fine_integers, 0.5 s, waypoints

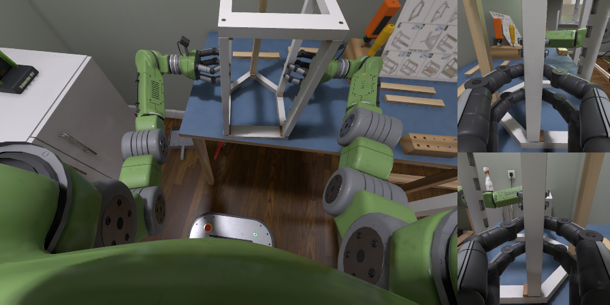R 627 -122 132, -10 100 1, 100 10 1, 15, tips 19 -15 144, 18 16 145, -18 15 145, -18 -15 145. L 606 81 133, 10 -100 -1, -100 -10 -1, 15, tips 19 15 145, 18 -16 145, -18 -15 145, -18 15 145. Base. Camera 92 6 547, 44 6 -90, 13 -99 0
62668,-12236,13186,-11258,-12540,-11521,1455,1854,-1460,14438,1842,1595,14488,-1842,1516,14495,-1842,-1540,14499,60633,8079,13344,12800,-11730,12852,1457,1861,1468,14460,1842,-1589,14498,-1842,-1527,14475,-1842,1541,14481,0,0,0

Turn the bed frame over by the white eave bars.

62553,-12078,12092,-11320,-12543,-11390,34,1807,1997,12078,1842,-3305,10622,-1842,-3463,10500,-1842,3472,10503,60730,8059,13302,12799,-11725,12844,1742,1851,1675,14479,1842,-1766,14538,-1842,-1701,14516,-1842,1732,14523,14,17,0
